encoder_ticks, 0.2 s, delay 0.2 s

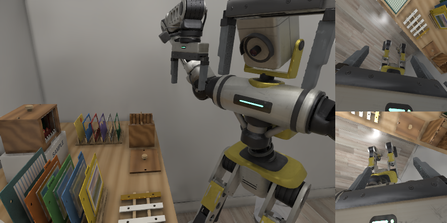R joints -5 138 56 123 -27 91 -118, 228 -162 335, 0 0 -100, 0 -100 0, 110. L joints 156 21 -125 78 -32 102 -136, 382 131 415, 0 0 -100, 0 -100 0, 110. Torso joints 337. Base. Camera 660 256 448, -61 -72 -33, -77 64 4
1985,3614,2685,3445,1741,3088,702,110,3828,2291,627,2938,1683,3214,498,110,337,0,0,2048

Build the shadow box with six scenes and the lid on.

1987,3614,2686,3446,1742,3088,703,110,3827,2289,628,2938,1683,3214,499,110,337,14,1,2076
